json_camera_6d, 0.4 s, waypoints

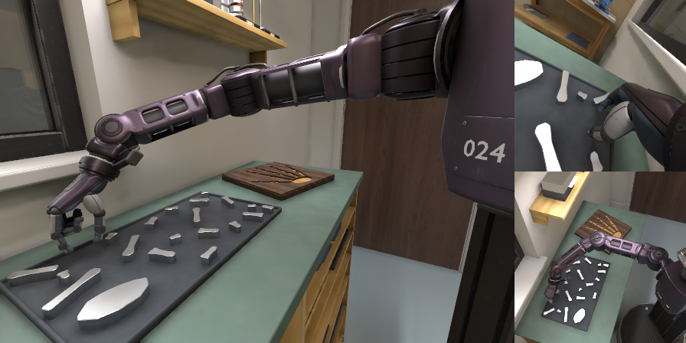R -298 121 417, 14 98 14, -67 20 -71, 17, tips 13 19 104, 13 60 105, 5 37 62, -8 34 55, -18 33 50. Base. Camera 260, -2 -96 -26
{"arm": {"position": [-0.298, 0.121, 0.417], "rotation": [0.726, -0.006, -0.688, -0.672, 0.205, -0.711], "gripper": 0.017, "thumb": [0.013, 0.019, 0.104], "index": [0.013, 0.060, 0.105], "middle": [0.005, 0.037, 0.062], "ring": [-0.008, 0.034, 0.055], "little": [-0.018, 0.033, 0.050]}, "base": [0.000, 0.000, 0.000]}

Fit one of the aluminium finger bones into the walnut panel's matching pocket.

{"arm": {"position": [-0.297, 0.111, 0.408], "rotation": [0.734, -0.010, -0.679, -0.663, 0.207, -0.720], "gripper": 0.017, "thumb": [0.013, 0.018, 0.104], "index": [0.013, 0.059, 0.105], "middle": [0.005, 0.036, 0.063], "ring": [-0.009, 0.034, 0.055], "little": [-0.018, 0.033, 0.050]}, "base": [0.000, 0.000, 0.000]}
